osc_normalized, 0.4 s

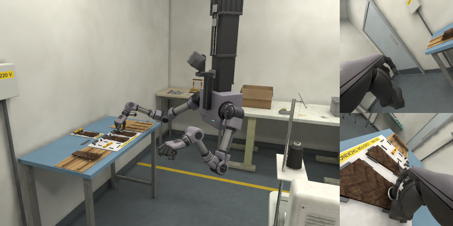R 610 -526 17, 13 -8 -99, 80 60 5, 19, tips 15 23 108, 23 69 110, 5 45 63, -12 43 56, -28 40 51. L 548 301 132, 47 0 -88, -88 0 -47, 23, tips 15 -20 108, 23 -72 109, 5 -44 74, -11 -40 66, -27 -37 60. Base. Camera 1046 1509 773, -38 -88 -28, -92 40 1

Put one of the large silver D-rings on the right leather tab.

[0.017, -0.016, -0.026, 0.052, 0.057, 0.000, 0.92, 0.000, 0.000, 0.000, 0.000, 0.000, 0.000, 0.000, 0.000, 0.000, 0.000, 0.000, 0.000, 0.000, 0.000, 0.000, 0.000, 0.000, 0.000, 0.000, 0.000, 0.000, 0.52, 0.000, 0.000, 0.000, 0.000, 0.000, 0.000, 0.000, 0.000, 0.000, 0.000, 0.000, 0.000, 0.000, 0.000, 0.000, 0.000, 0.000, 0.000]
